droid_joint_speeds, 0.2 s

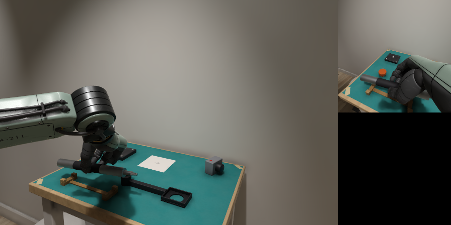R joints 33 -12 106 43 -76 -29, 454 -29 69, 0 48 -88, 100 4 2, 18, tips 20 38 147, 30 74 149, 8 76 149, -13 52 67. Torso joints 743. Camera 36 -457 347, 88 42 -22, 44 -90 3

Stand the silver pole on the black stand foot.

[-0.11, 0.01, 0.13, 0.08, 0.05, -0.47, 0.97, 0.000, 0.000, 0.000, 0.000, 0.000, 0.000, 0.000, 0.000, 0.000, 0.000, 0.000, 0.000, 0.000]
